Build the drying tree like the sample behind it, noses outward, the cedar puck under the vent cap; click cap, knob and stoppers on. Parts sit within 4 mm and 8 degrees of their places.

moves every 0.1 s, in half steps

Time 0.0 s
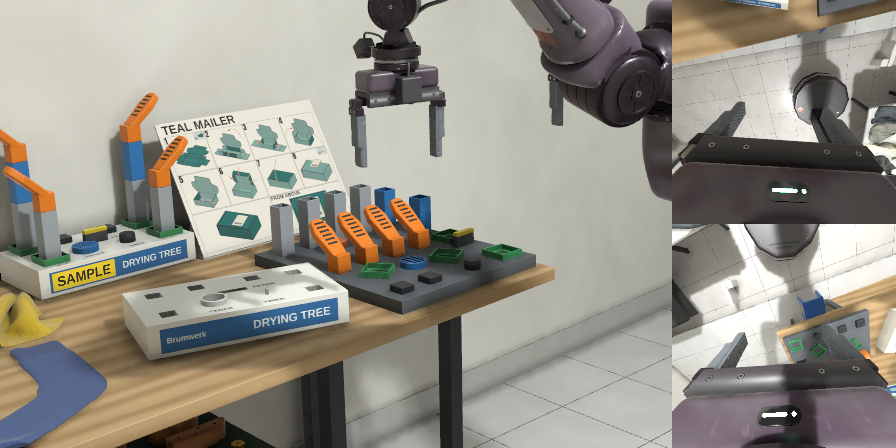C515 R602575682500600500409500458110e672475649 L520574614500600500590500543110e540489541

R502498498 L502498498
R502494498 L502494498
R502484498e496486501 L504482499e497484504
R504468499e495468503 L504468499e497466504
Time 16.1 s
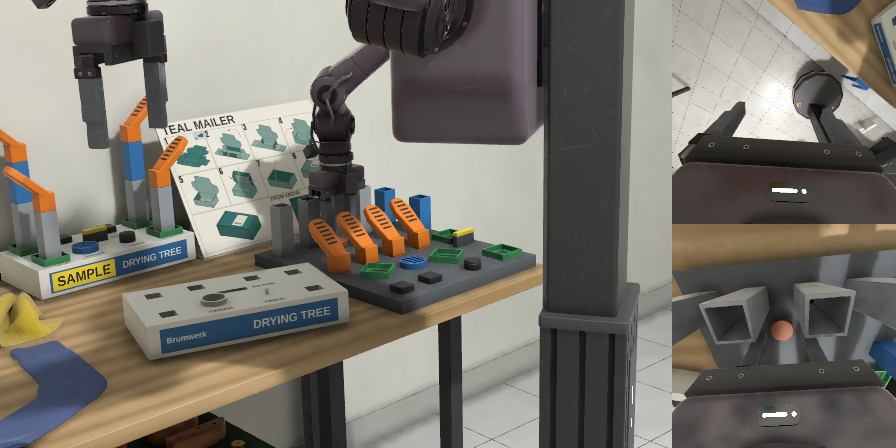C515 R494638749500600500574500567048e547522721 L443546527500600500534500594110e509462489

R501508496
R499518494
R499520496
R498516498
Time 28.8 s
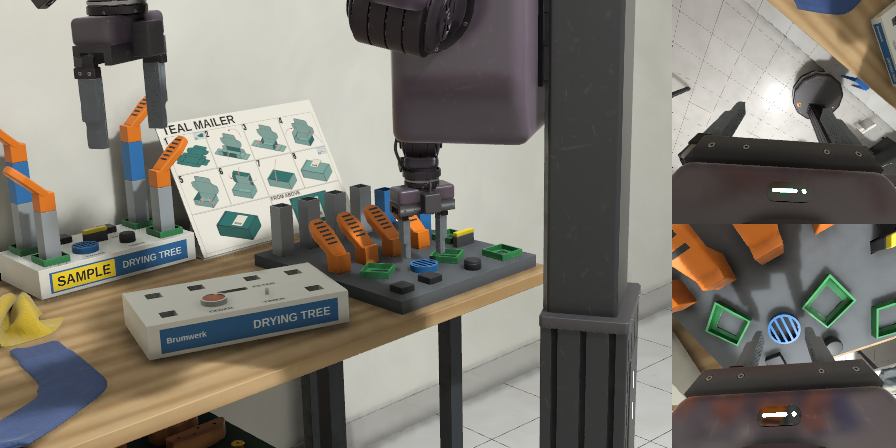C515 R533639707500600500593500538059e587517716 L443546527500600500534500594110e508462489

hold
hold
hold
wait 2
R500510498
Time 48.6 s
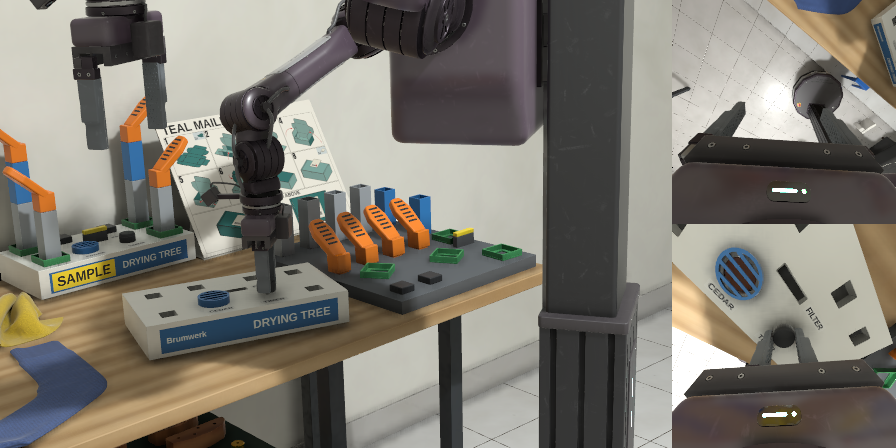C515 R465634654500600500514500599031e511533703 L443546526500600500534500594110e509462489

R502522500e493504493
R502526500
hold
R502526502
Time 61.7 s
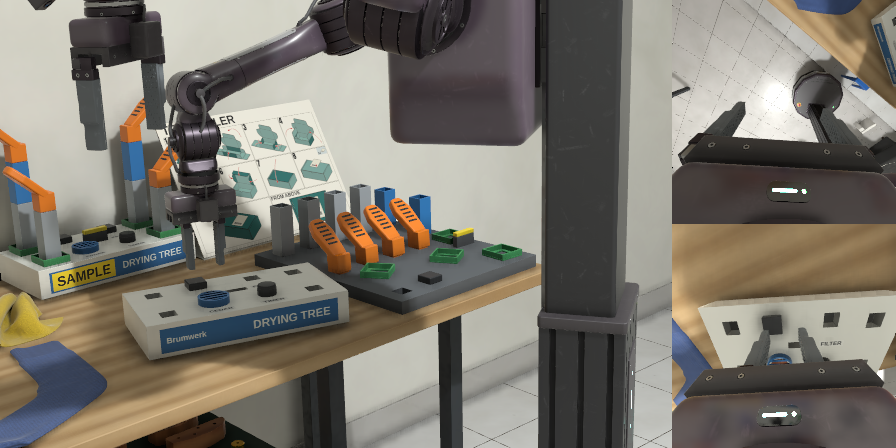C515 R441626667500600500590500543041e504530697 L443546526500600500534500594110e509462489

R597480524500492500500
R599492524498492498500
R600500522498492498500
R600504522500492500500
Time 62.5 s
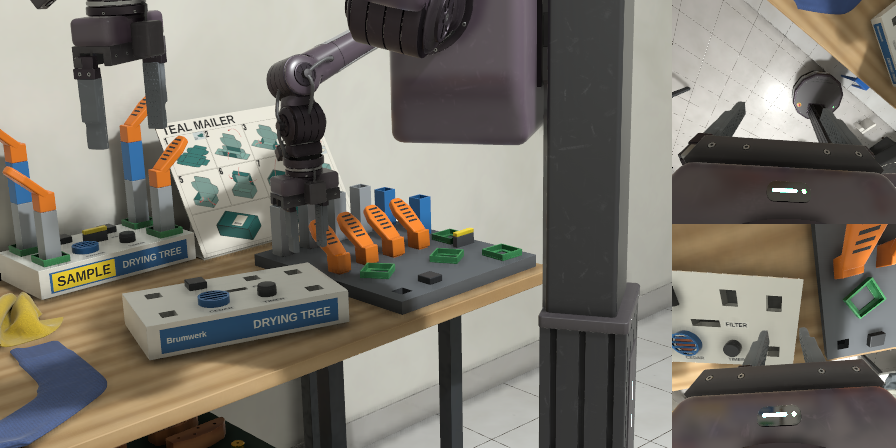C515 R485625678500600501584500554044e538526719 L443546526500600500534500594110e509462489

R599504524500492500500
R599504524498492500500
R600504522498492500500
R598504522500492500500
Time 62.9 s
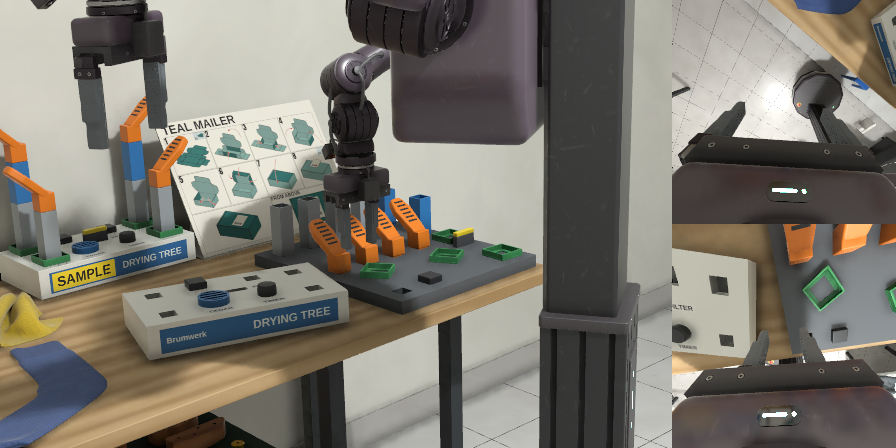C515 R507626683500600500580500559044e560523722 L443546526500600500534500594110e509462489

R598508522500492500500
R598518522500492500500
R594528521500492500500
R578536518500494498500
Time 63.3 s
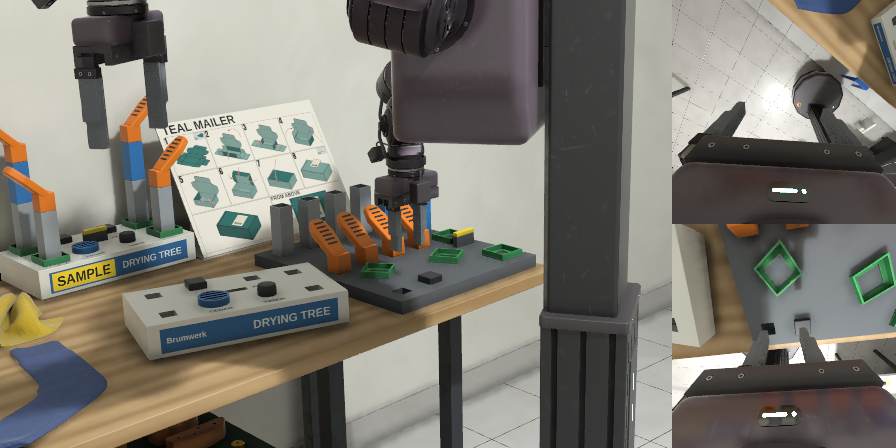C515 R528630688500600500577500564044e582518718 L443546526500600500534500594110e508462489

R550542513500496500500
R527540507500496500500
R512528502
R504516499
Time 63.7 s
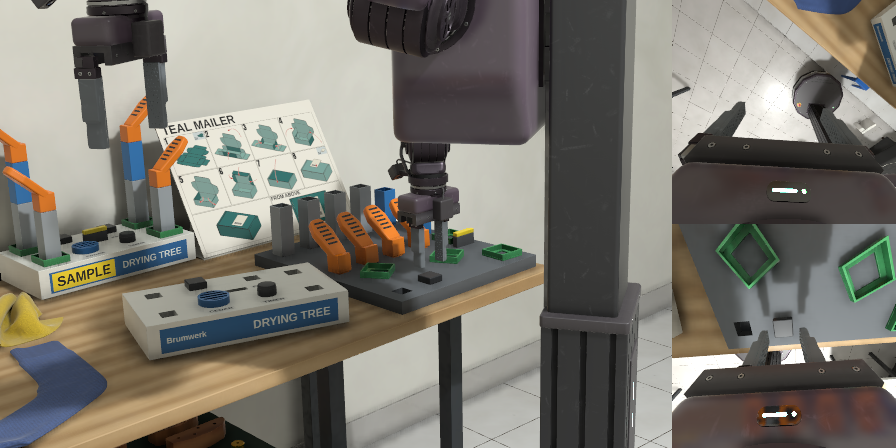C515 R535637690500600500575500566044e584517718 L443546527500600500534500594110e508462489

R502506498
hold
hold
hold
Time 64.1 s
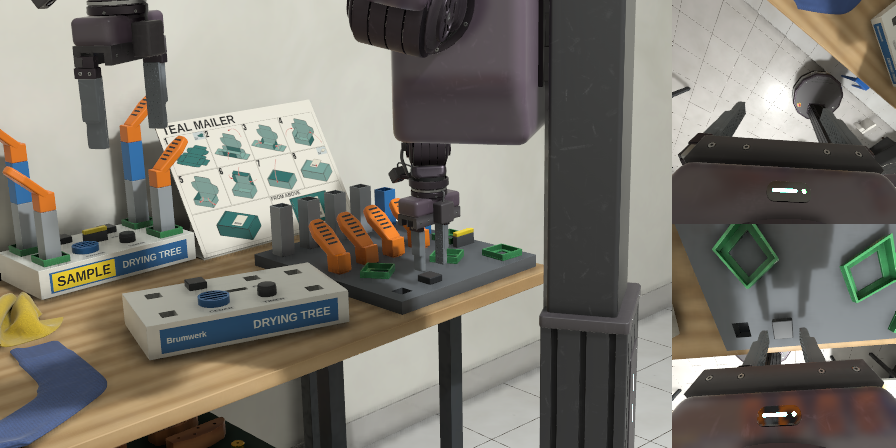C515 R535639690500600500575500566044e583518718 L443546526500600500534500594110e508462489

hold
hold
R498500498
hold
hold
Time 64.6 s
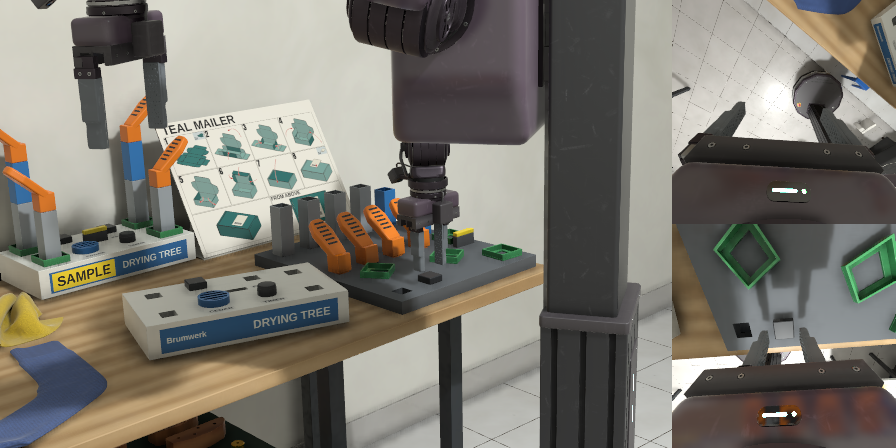C515 R535639689500600500575500566044e583518718 L443546526500600500534500594110e508462489

hold
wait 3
R500512498
R500524498
R502526500
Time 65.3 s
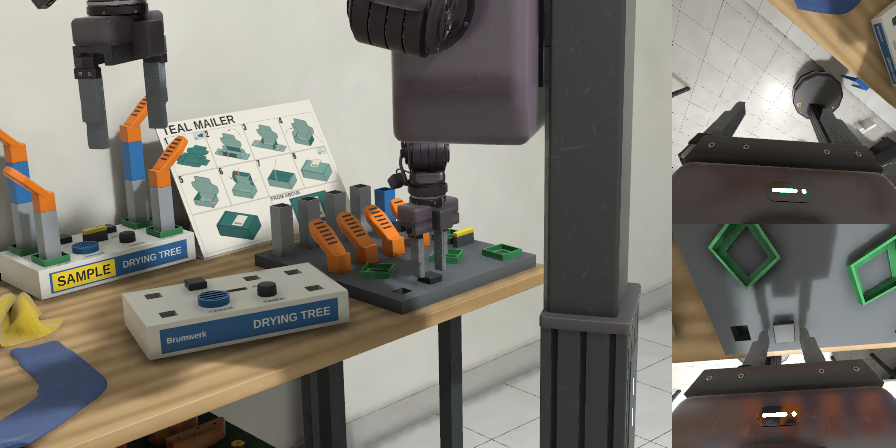C515 R535642689500600500575500566044e581519719 L443546526500600500534500594110e508462489

R502522500
R502512498
hold
hold
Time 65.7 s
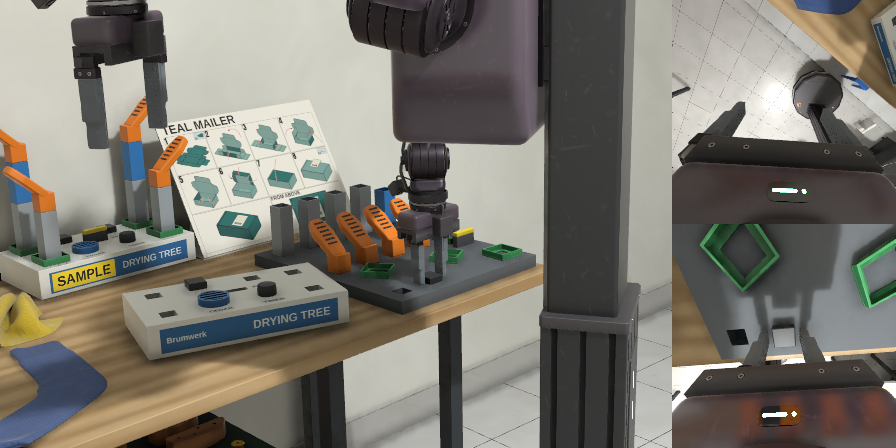C515 R535645689500600500575500566044e579521719 L443546527500600500534500594110e508462489

R500498500502500500460
R500498500500500500460
R500500498500500500460
hold
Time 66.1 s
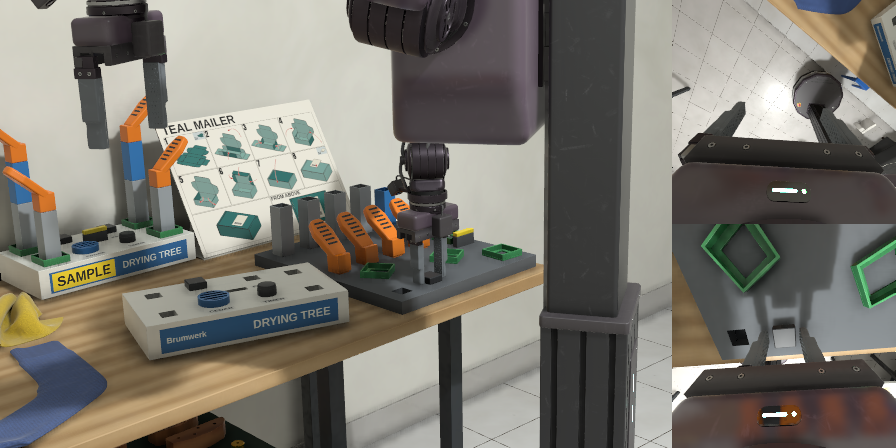C515 R535645689500600500575499566038e579521719 L443546527500600500534500594110e508462489

hold
R502498498500500500468
R502494500
R502474500
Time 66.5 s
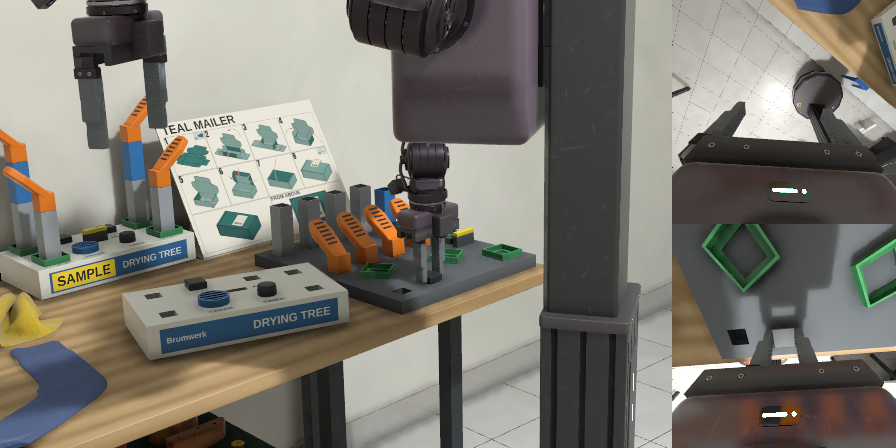C515 R535644689501600500575499566031e579521719 L443546527500600500534500594110e508462489

R498450498
R475434493500504502500
R449430489500508500500
R425448487500508498500
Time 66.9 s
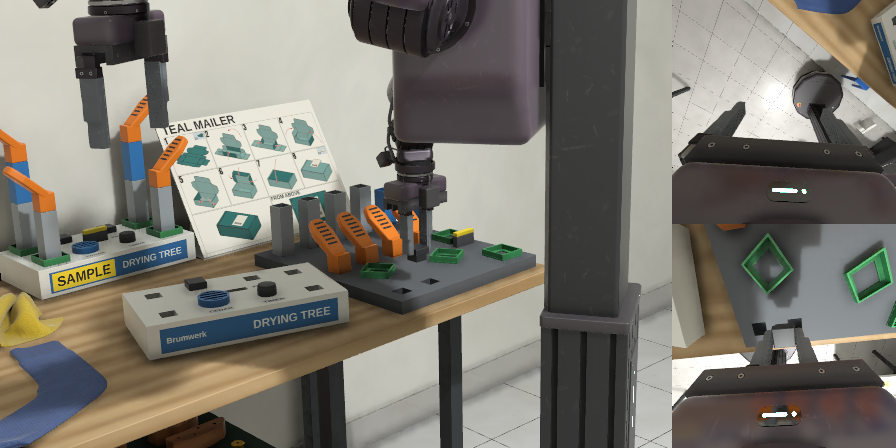C515 R529631688500600500577500564031e582518718 L443546526500600500534500594110e508462489

R407468483500508500500
R400478482500510500500e397520518
R400482482500512500500
R399482484500512500500
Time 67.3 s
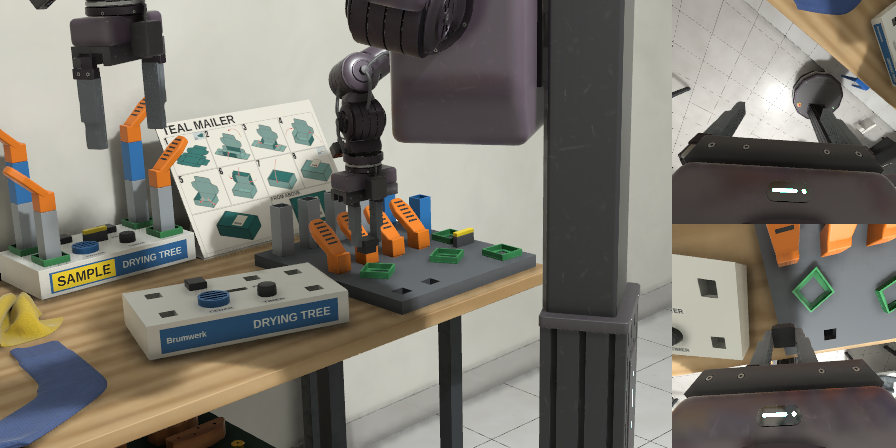C515 R507626685500600500581500558031e562522722 L443546527500600500534500594110e508462489

R402484478500512500500
R402484480500512500500
R402484480500510500500
R402486482500510502500
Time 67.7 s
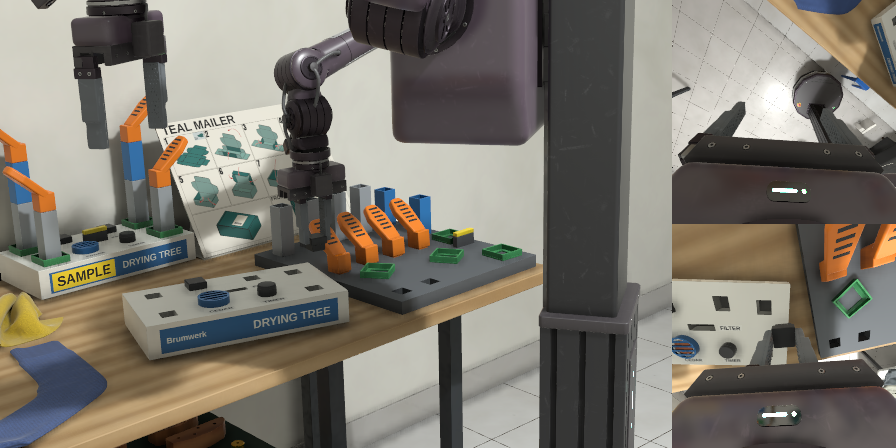C515 R482622680501600500587500550031e540525720 L443546526500600500534500594110e509462489

R400490482502510502500
R402500482502510500500e409506461
R407514483500510500500e414508456
R431528488500508502500
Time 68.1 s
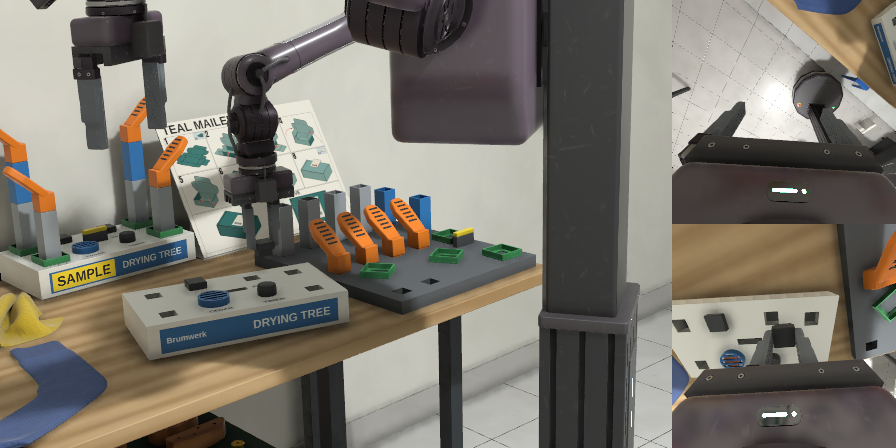C515 R460624676501600500590499543031e521526712 L443546526500600500534500594110e509462489

R459538493500506502500
R482534497
R498522502
R504510503
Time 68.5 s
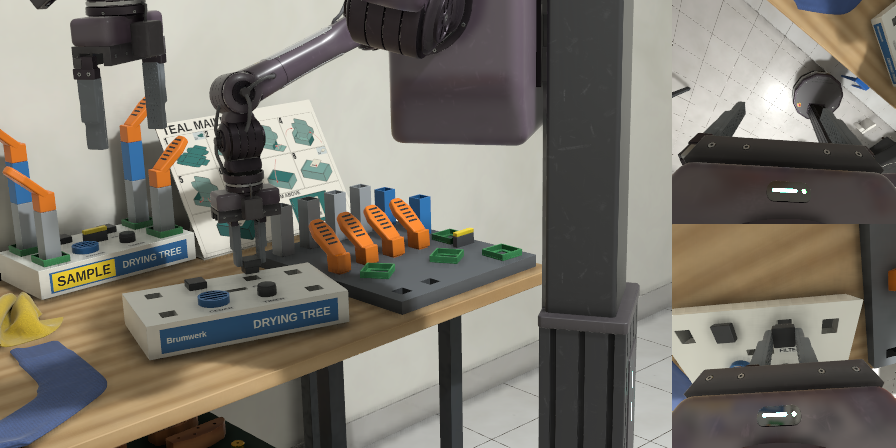C515 R456630676500600500591500541031e516530708 L443546526500600500534500594110e509462489

R504502501
hold
hold
hold
hold
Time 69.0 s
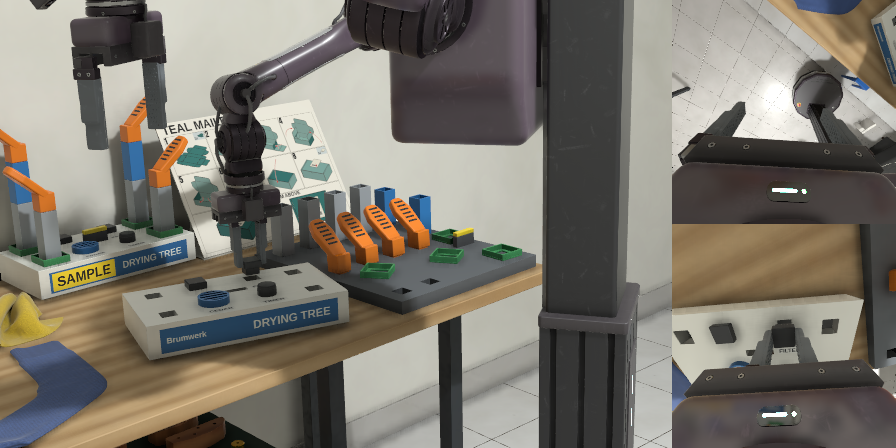C515 R457630676500600500591500541031e516530708 L443546526500600500534500594110e509462489

hold
R504498501
hold
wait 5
R502504502
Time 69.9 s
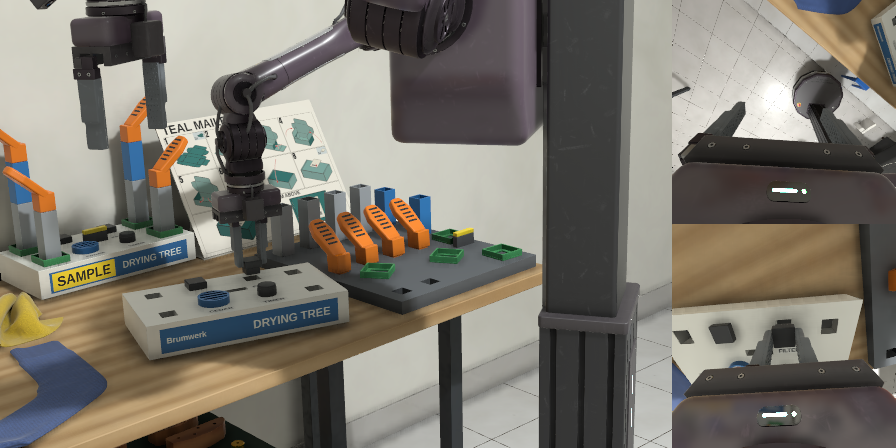C515 R457630676500600500591500541031e516530708 L443546526500600500534500594110e509462489

R502512502
R502516500
R502516500
R504520501
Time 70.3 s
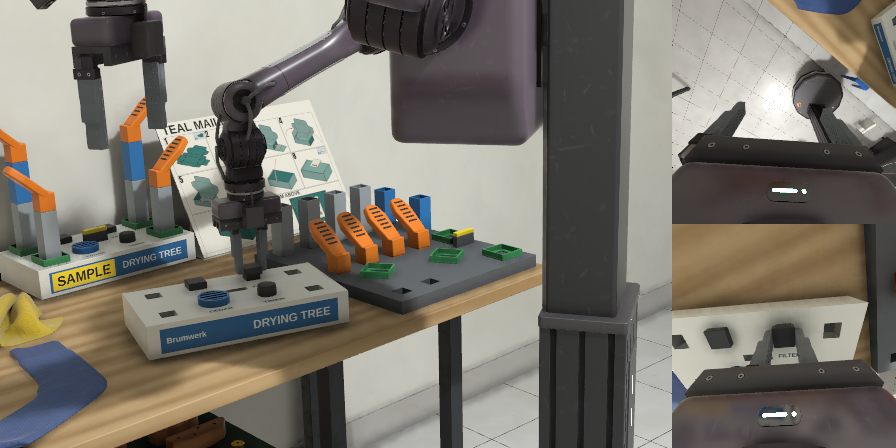C515 R457634676500600500591500541031e515532707 L443546526500600500534500594110e509462489

R502526500
R502528500
R502530500
R502532500
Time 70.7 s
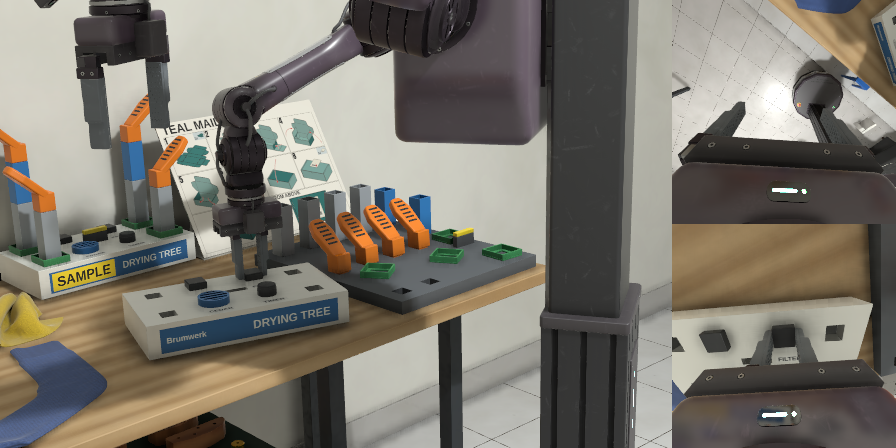C515 R457636676500600500591500541031e515533706 L444546526500600500534500594110e509462489

hold
hold
hold
R504516501
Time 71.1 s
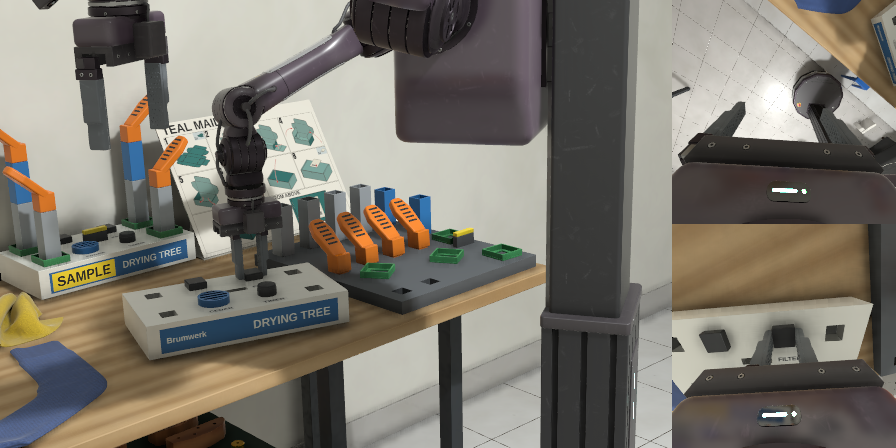C515 R457636676500600500591500541031e514533706 L444546526500600500534500594110e508462490

R504502501
R502496500
R502494500
R502492500
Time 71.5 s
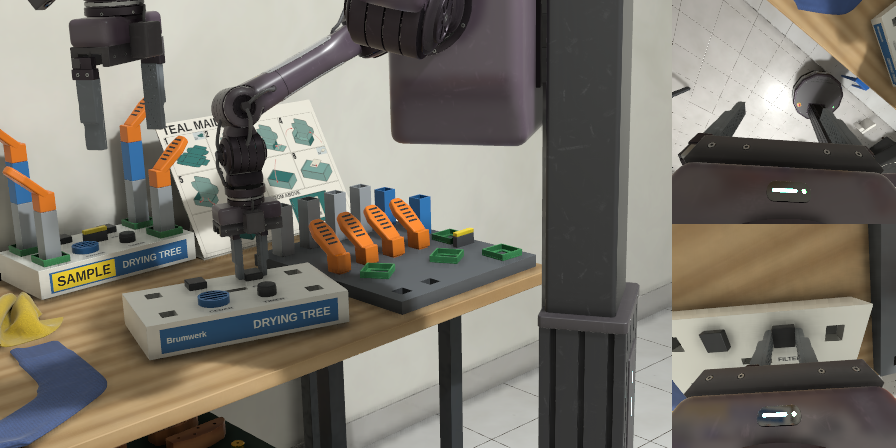C515 R457636676500600500591500541031e515533706 L443546526500600500534500594110e509462489

hold
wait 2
R502492500500500500510
hold
hold
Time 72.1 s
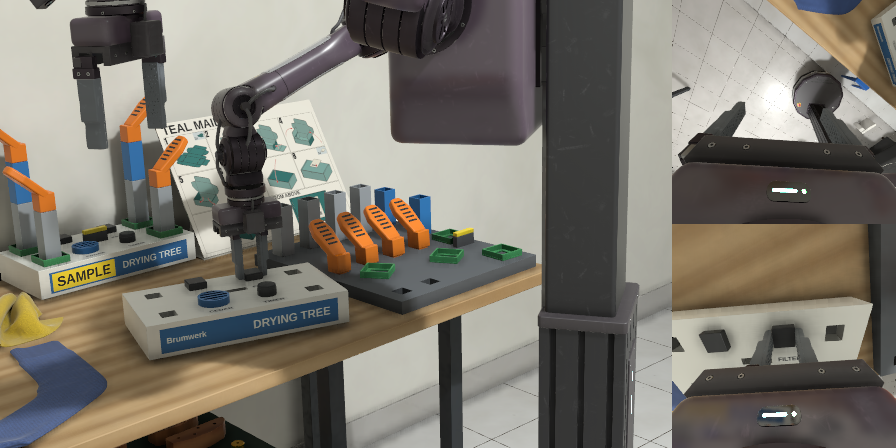C515 R457636676501600500591499541031e515533706 L443546526500600500534500594110e509462489

hold
hold
hold
R506490503
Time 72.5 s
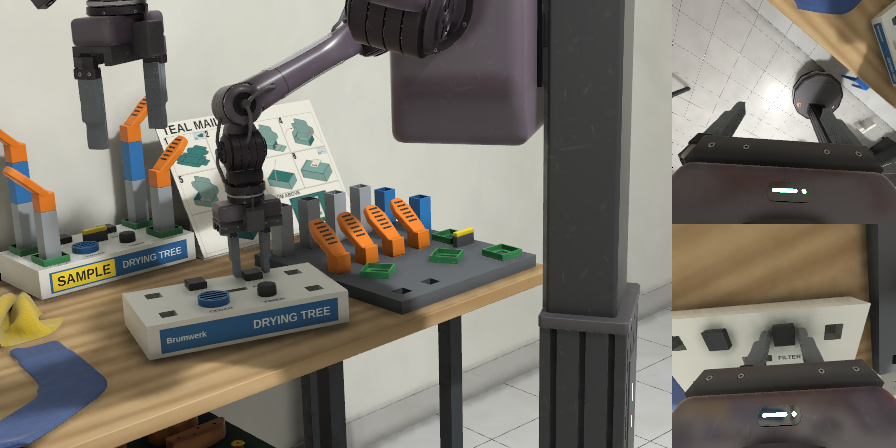C515 R457635676500600500591500541041e515533707 L443546526500600500534500594110e509462489

R511466506
R529450517500498500500
R556450537500494500500
R578462553500494500520
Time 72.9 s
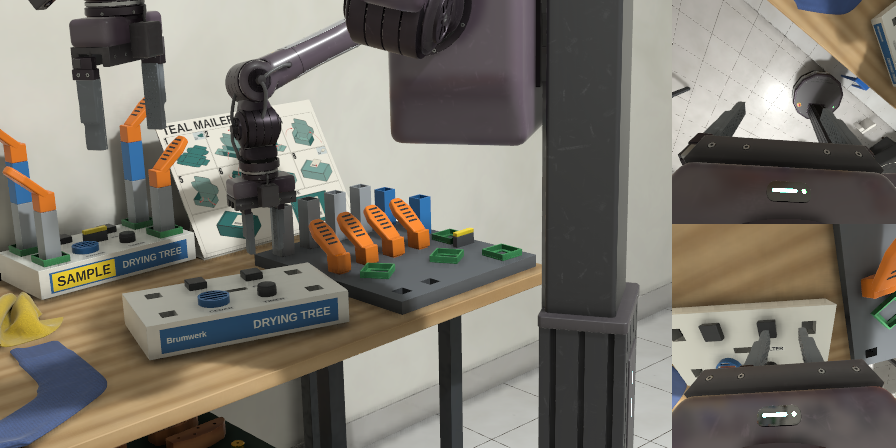C515 R465625682500600500590500543041e523528712 L443546526500600500534500594110e509462489

R587476558500494500500e584474541
R587488560500494500500e587478534
R587496560498494500500e591484526
R587500558498492500500
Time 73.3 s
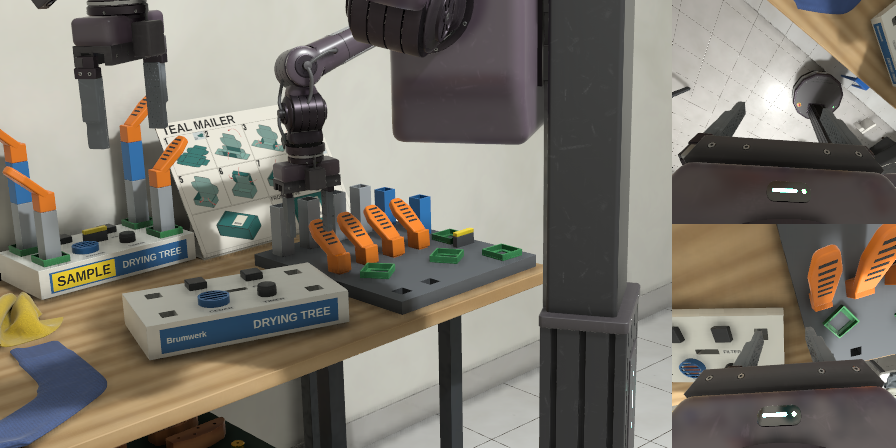C515 R484622695500600500588500548061e544523721 L443546526500600500534500594110e509462489

R587500558500492500500
R589500559500492500500
R589500559500492500500
R587500558500492500500
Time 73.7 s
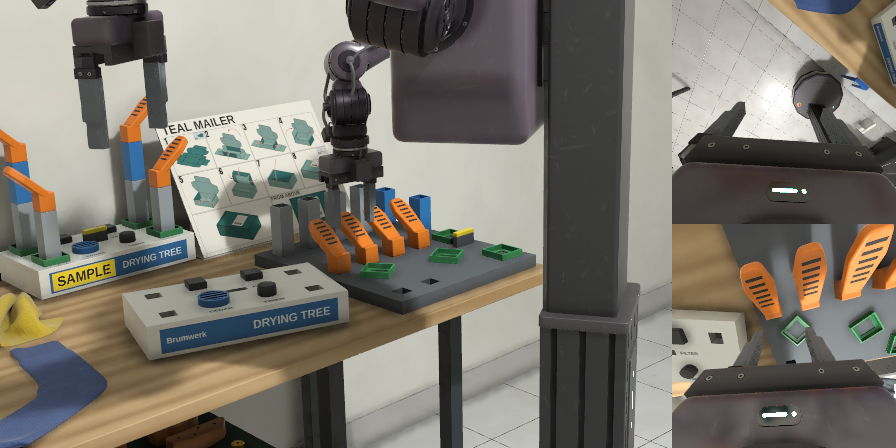C515 R501623707500600500585500553061e566520722 L443546526500600500534500594110e509462489

R587500560500494500500
R587498560500494500500
R587498558500492500500
R585500558502492500500
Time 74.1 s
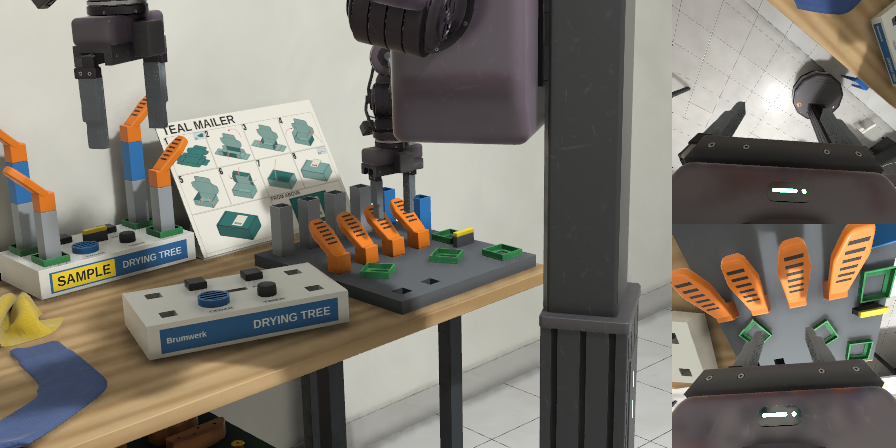C515 R523623722499600500582501558061e585516717 L443546527500600500534500594110e508462489

R585500558502492498500e561488474
R587500558500494498500e556490473
R585502558500494500500e550488472
R585510558500494500500e536490478
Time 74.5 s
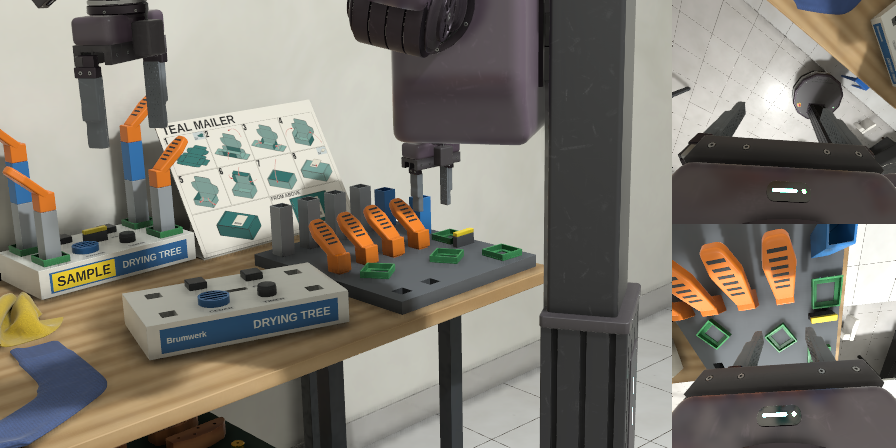C515 R540623734500600500579500562061e598513711 L443546527500600500534500594110e508462489

R585522556500494500500
R569532547500494500500
R547540531502496500500
R526538515502496500500
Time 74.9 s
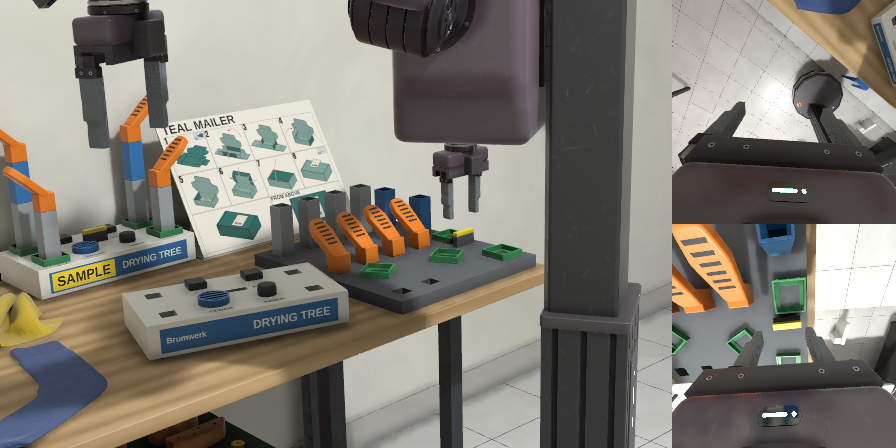C515 R556631745500600500576500565061e600512710 L443546527500600500534500594110e508462489

R511528504
R504516499
hold
hold
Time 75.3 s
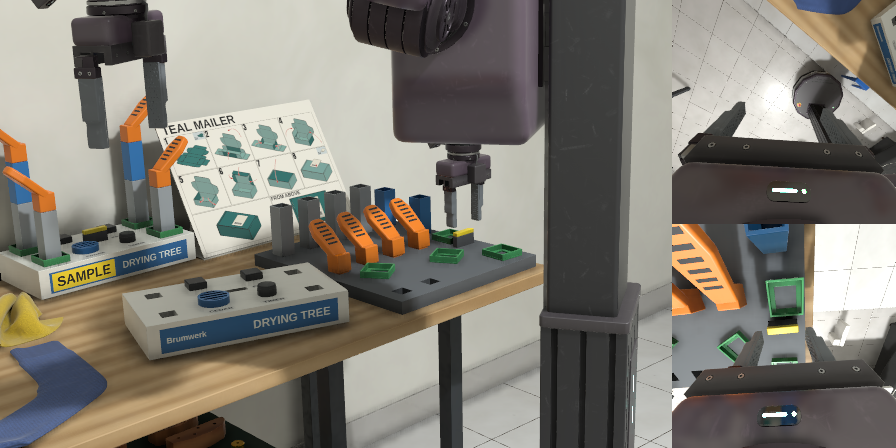C515 R556635745500600500575500566061e598513711 L443546527500600500534500594110e508462489

R500498498
hold
hold
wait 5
R499498496
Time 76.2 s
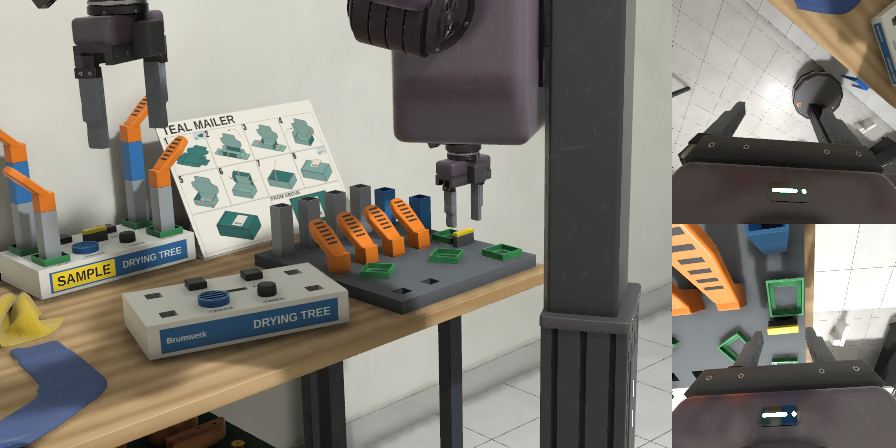C515 R556635745500600500576500566061e598513711 L443546527500600500534500594110e508462489

hold
hold
hold
R501514496
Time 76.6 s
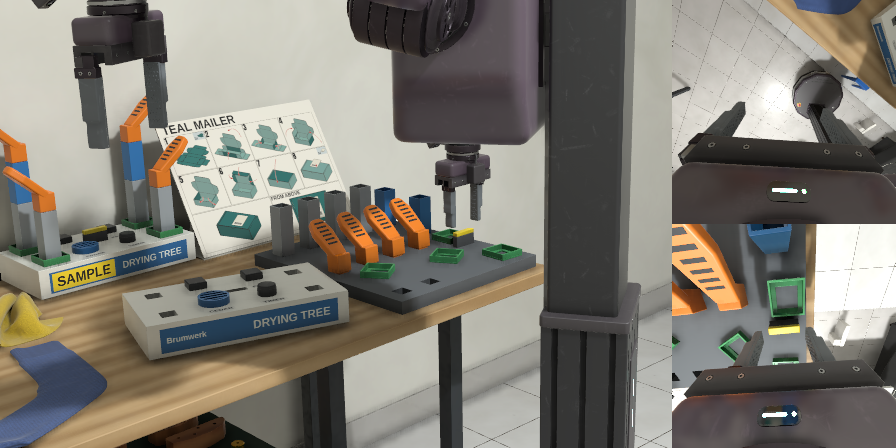C515 R556635745500600500576500565061e598513711 L443546527500600500534500594110e508462489

R499530496
R498532498
R502528498
R502516498
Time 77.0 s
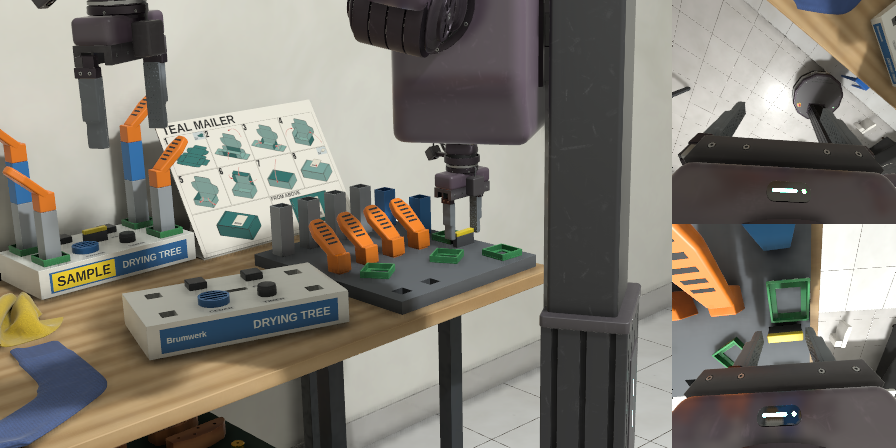C515 R556642744500600500576500566061e593514714 L443546527500600500534500594110e508462489

hold
hold
R501496496500500500460
R500498498500500500460
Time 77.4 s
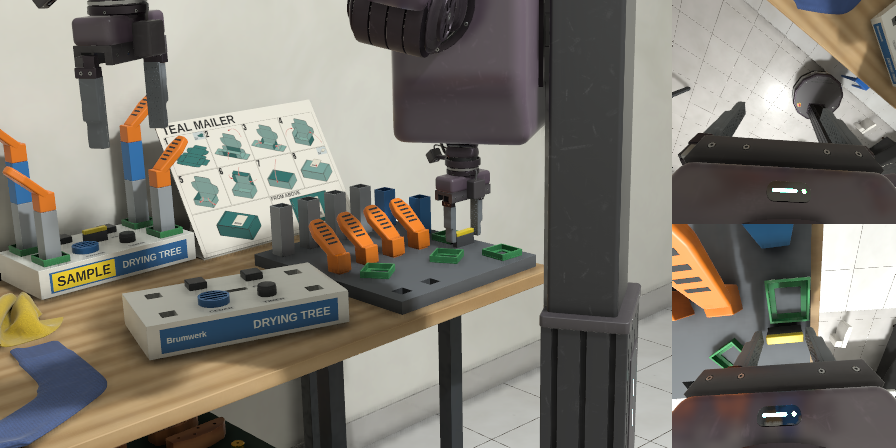C515 R556642744500600500576500565061e593514714 L443546527500600500534500594110e508462489

R500498498500500500460
hold
hold
hold
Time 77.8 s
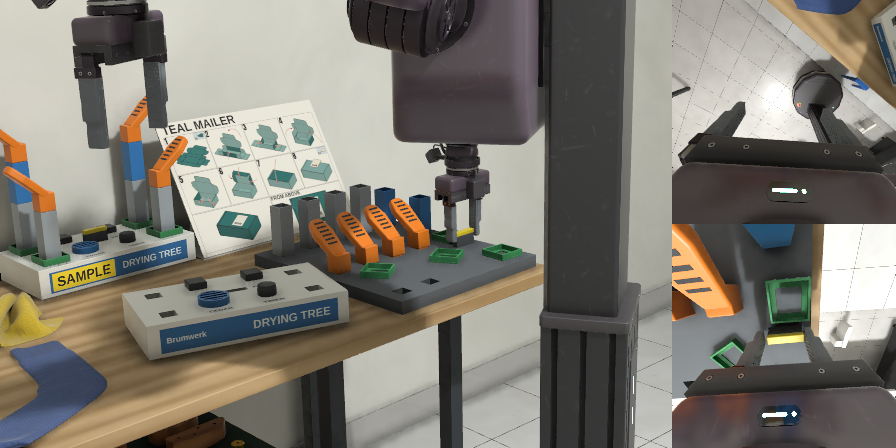C515 R556642745500600500576500565050e593514714 L443546527500600500534500594110e508462489

R502498498500500500460
R500498498500500500490
R500494498500500500490
R498474498500500500490
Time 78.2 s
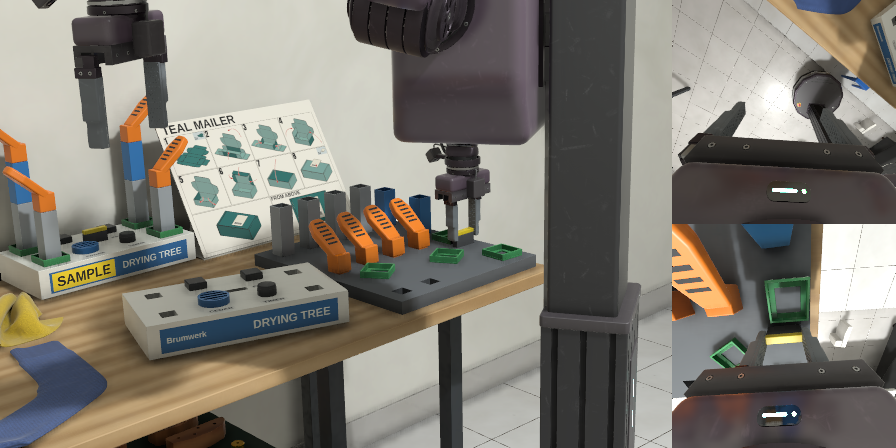C515 R556641744500600500576500565049e593514714 L443546527500600500534500594110e508462489

R495450495
R479434480500502500500e538492478
R458428462500504502500
R442442449500506500500
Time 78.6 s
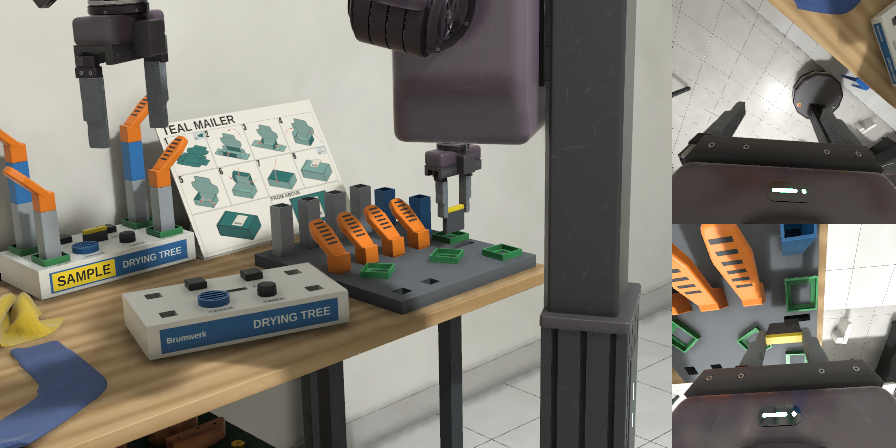C515 R551629741500600501577500564049e600512709 L443546527500600500534500594110e508462489

R431462441500506500500
R422476437500506500500
R420484435498506500500
R422488435498506500500
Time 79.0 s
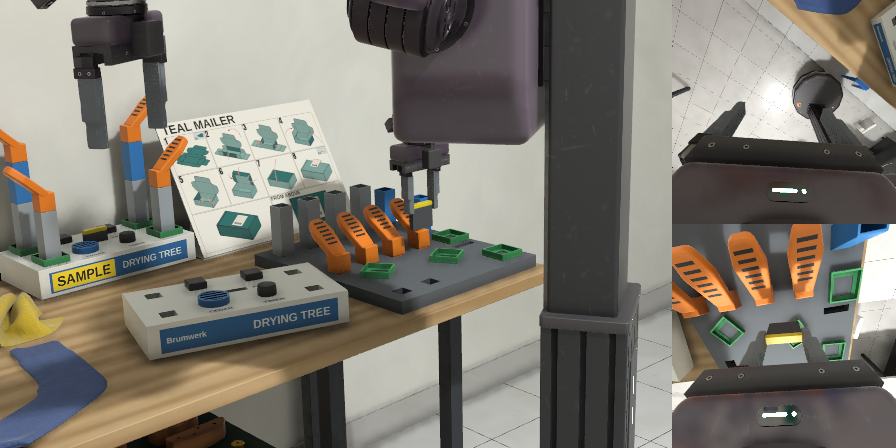C515 R532622726500600500580500560049e595514713 L443546527500600500534500594110e508462489

R424490436500506500500
R423490433500506500500
R421490433500506502500
R422490435500506500500
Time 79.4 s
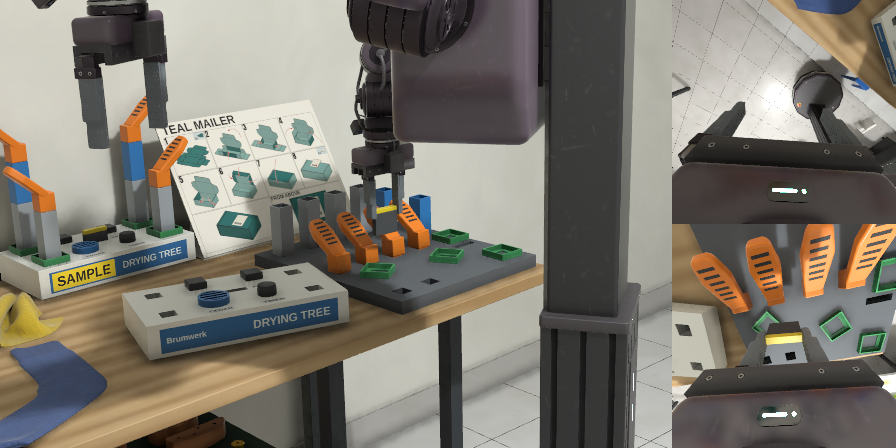C515 R514620711500600500583500556049e581517719 L443546527500600500534500594110e508462489

R422490435500506500500
R422490435500506500500e407508518
R424490436500506500500e403510509
R422488435500508500500e400510502
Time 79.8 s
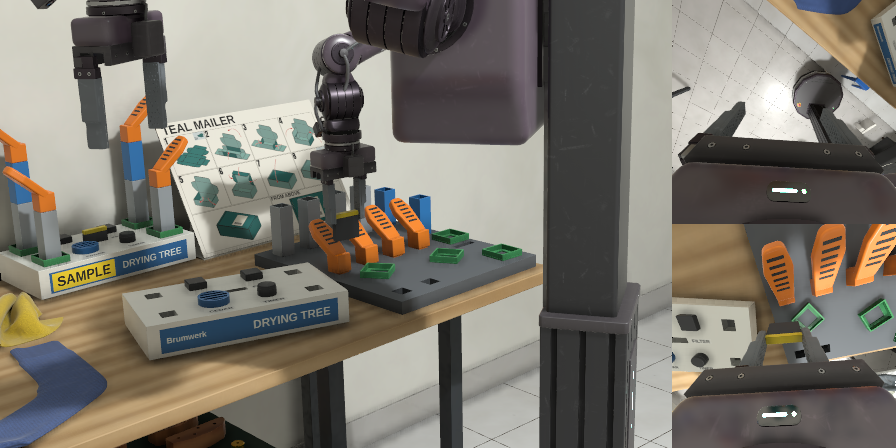C515 R496618697501600500585499552049e561520722 L443546527500600500534500594110e509462489

R425490434500508500500
R422490435500506502500
R422490435500506502500
R422490435500506500500
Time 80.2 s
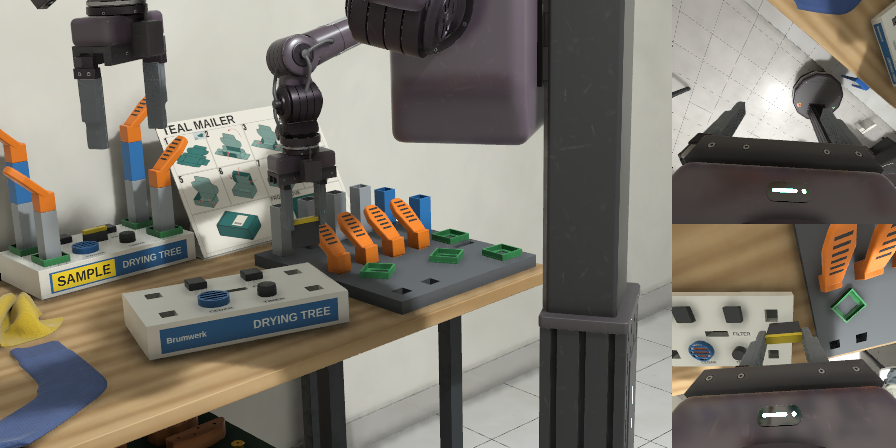C515 R478616683500600500588500548049e540522720 L443546526500600500534500594110e509462489

R424490436500506500500e404504467
R424492436500506500500e402488458
R424496438500506500500e405488450
R424506438500506502500e413502444
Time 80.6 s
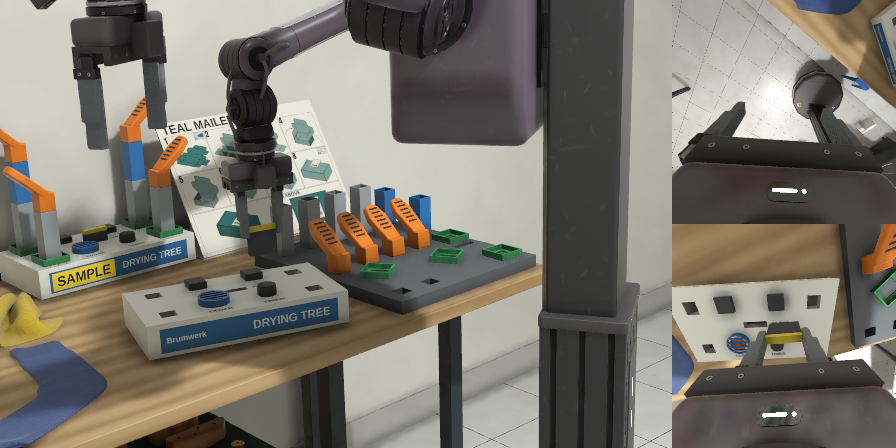C515 R461616669501600500590499543049e518521711 L443546526500600500534500594110e509462489

R429520441500504502500
R447534456500504502500
R470540474
R487532492
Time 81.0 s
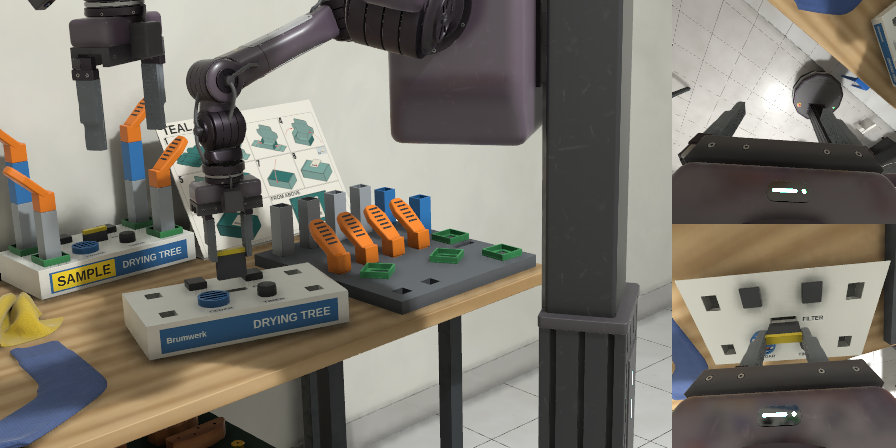C515 R450623660500600500591500541049e506525700 L443546526500600500534500594110e509462489

R498522500
R504510503
hold
hold
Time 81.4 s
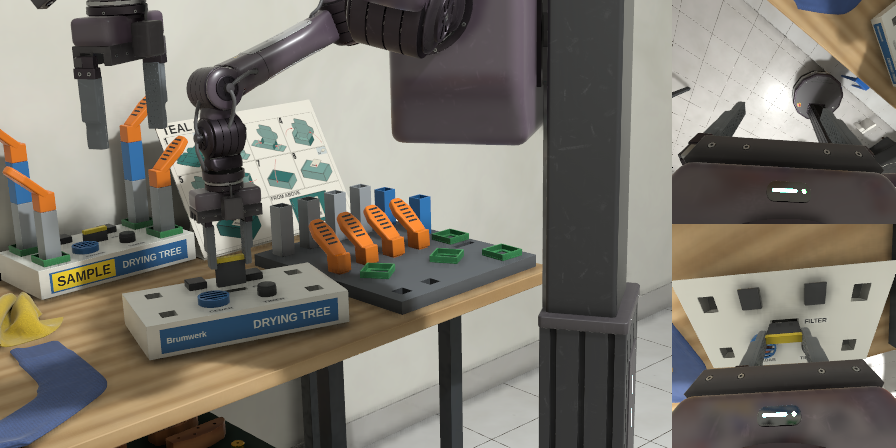C515 R450625660500600500591500541049e505527699 L443546526500600500534500594110e509462489

hold
hold
R504500501500502500500
R504500503
